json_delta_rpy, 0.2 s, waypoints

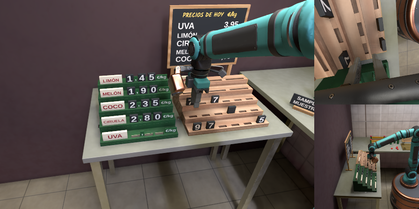R 524 294 75, -1 0 -100, -91 -42 1, 26. Camera -169 280 526, 80 20 -57, 25 -97 2

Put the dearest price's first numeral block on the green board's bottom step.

{"arm": {"position": {"x": 29.7, "y": -60.9, "z": -3.3}, "rotation": {"roll": -0.4, "pitch": -0.3, "yaw": 0.0}}}
